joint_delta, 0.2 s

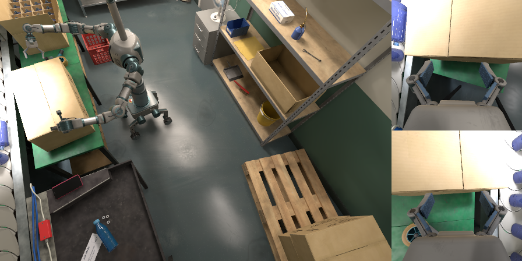R joints 77 46 -48 57 -82 83 -89, 669 -354 997, 33 59 -74, 93 -4 38, 96. L joints 72 43 -34 59 -92 89 -88, 663 356 997, 33 -57 -75, -93 -5 -38, 96. Torso joints 308. Base. Camera 297 1312 2307, -30 -33 -89, -85 52 10

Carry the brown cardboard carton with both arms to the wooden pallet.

R503497507462496487416500 L509499505455501485410500 B500500500
